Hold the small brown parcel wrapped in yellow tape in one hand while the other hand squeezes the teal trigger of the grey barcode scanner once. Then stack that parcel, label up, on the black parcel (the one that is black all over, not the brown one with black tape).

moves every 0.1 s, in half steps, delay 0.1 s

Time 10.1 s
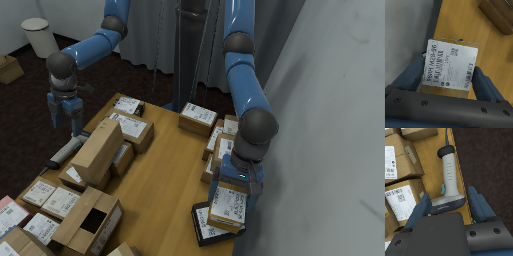C550 R402654364487594469408500540072e427606461 L534635300492593465403501524088e540582400

R499524496
R496546493
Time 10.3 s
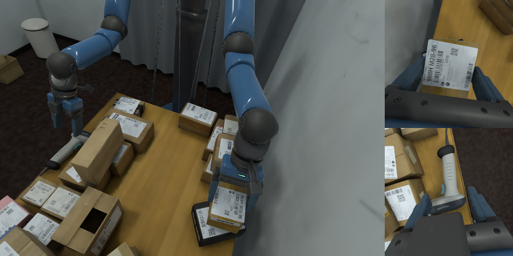C550 R402654364487594469408500540072e427606461 L534635300492593465403501524088e540582400

R495554491499500501500
R495552491
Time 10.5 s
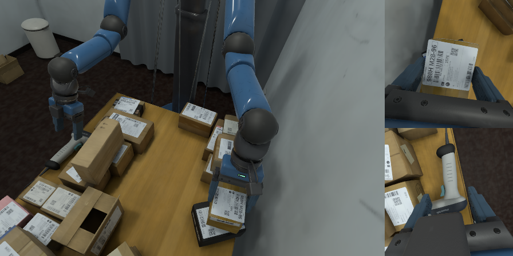C550 R402659363487594469408500540072e427606460 L534635300492593465403501524088e540582400

R496544493
R496538493
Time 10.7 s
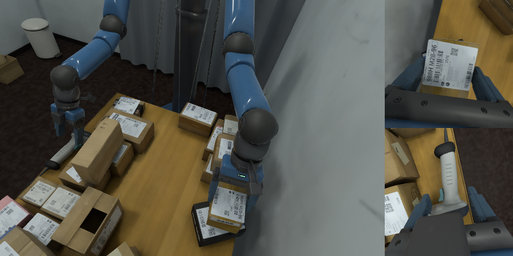C550 R401667362486594469408500540072e427605458 L534635300492593465403501524088e539582400

R496534493
R496528493
